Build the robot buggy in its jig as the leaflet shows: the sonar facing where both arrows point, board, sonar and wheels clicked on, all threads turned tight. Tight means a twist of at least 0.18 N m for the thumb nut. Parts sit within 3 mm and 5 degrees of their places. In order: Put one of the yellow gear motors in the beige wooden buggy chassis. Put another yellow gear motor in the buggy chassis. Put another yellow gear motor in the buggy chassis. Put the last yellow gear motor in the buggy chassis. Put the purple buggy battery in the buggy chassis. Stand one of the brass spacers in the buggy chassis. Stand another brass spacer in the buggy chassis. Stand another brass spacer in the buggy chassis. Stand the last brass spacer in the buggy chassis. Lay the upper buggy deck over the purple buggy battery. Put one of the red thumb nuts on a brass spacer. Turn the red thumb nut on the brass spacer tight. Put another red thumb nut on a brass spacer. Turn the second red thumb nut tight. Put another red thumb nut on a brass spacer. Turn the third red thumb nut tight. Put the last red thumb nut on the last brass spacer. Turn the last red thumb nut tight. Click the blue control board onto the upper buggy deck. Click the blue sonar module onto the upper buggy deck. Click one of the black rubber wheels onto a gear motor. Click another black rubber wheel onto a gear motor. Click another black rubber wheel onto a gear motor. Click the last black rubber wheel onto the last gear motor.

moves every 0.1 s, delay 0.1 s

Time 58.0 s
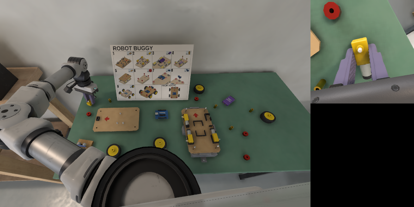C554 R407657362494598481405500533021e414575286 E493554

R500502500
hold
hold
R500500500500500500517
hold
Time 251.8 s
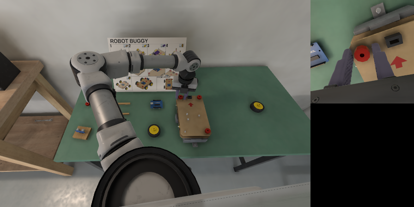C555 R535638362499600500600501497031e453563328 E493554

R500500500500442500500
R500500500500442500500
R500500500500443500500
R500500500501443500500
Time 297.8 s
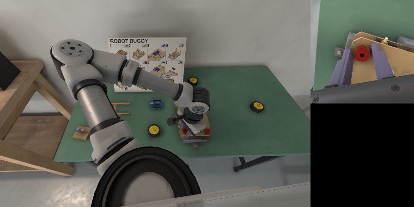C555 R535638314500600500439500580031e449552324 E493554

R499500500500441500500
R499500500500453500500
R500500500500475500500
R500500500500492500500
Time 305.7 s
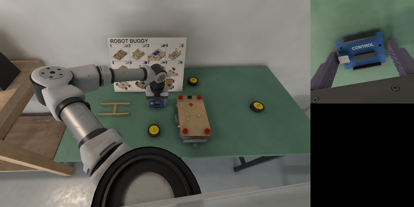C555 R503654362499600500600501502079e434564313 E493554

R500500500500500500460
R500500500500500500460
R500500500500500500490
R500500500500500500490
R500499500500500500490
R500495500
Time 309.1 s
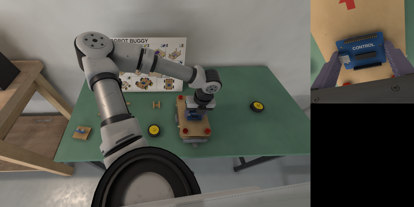C555 R547637333500600501600500499068e461551330 E493554

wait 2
R500501500
R500503500
R500506500
R500509500
R500510500
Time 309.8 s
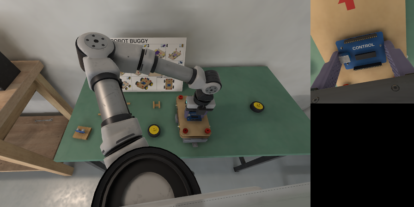C555 R547638333500600501600500499068e462552331 E493554

R500511500
hold
hold
R500508500
R500504500
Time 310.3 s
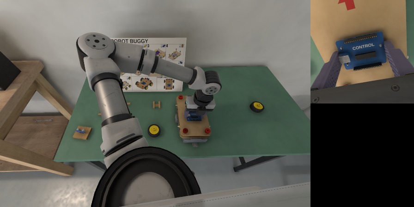C554 R547638333499600501600501499068e462552331 E493554

R500501500
R500498500
hold
R500497500499500500500
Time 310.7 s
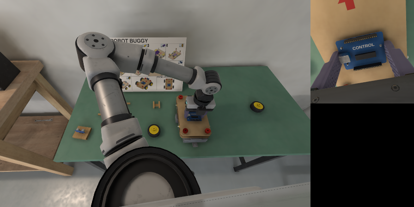C555 R547638333499600501600501499068e462551330 E493554

hold
R500498500
hold
R500499500500500500510
R500499500500500500509
hold
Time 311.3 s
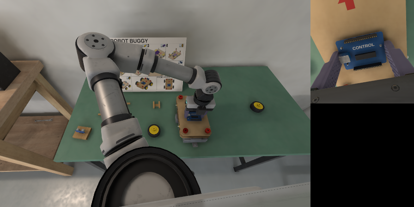C555 R547638333499600500600501499068e461551330 E493554

hold
hold
R500500500
R500497500
R500492500
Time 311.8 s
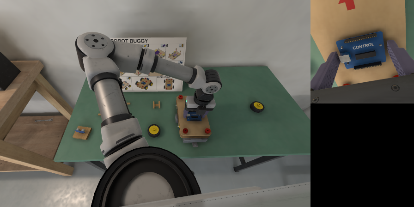C555 R547637333499600500600501499077e461551330 E493554

R498485500500499500500
R495477499500498500500
R486474498500496500500
R473478497500492500500
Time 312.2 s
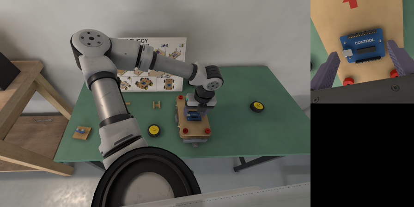C555 R546632333500600500600500500077e460548329 E493554

R458485496500488500500
R446489495500484500500e447506464
R439491494500482500500e442514456
R437493493500481500500
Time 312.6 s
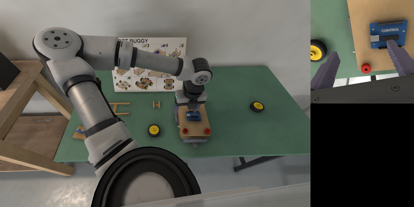C555 R531624331499600501599500515077e445545318 E493554

R436495493500481500500
R436496493499481500500
R436498494499481500500
R436499494499481501500
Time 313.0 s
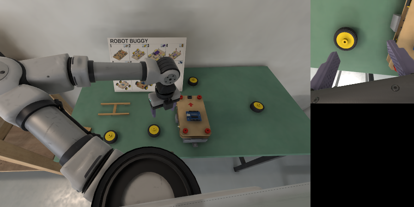C555 R506622329500600501591500541077e424547295 E493554

R436501494500481501500
R436502493500481501500
R436503493500481500500
R436505494500481500500
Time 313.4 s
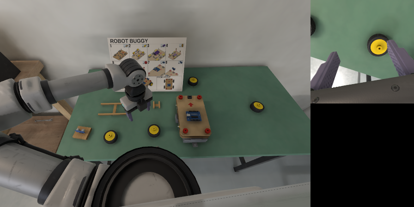C555 R480622326500600500578500563077e413548268 E493554

R436507494500481500500
R436508493500481501500
R436509493500481501500
R436511493500481501500
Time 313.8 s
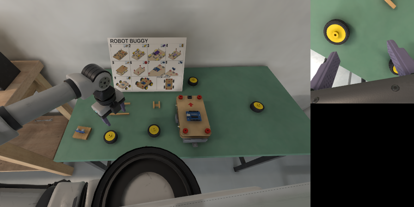C555 R455624323500600500558500581077e411550246 E493554

R436512494500481501500
R436514494500481500500
R439514494500482500500
R445514494500484501500
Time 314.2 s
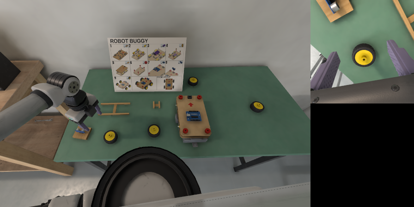C555 R430629321500600500535500594077e412553234 E493554

R457511496500487501500
R471508497500491501500
R484505499500495501500
hold
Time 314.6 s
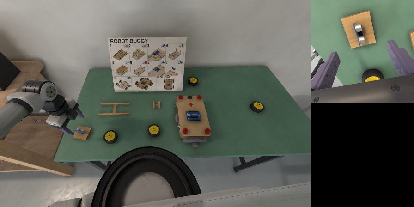C555 R412634319500600500517500599077e412557231 E493554

hold
hold
hold
R500501500500500500460
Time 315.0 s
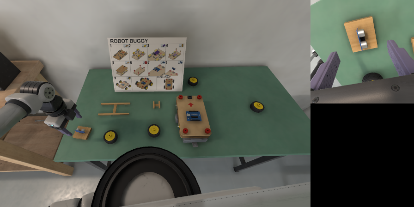C555 R410634319499600500515500599077e412557231 E493554

R500504500500500500460
R500508500500500499460
R500511500
R500512500500500500460
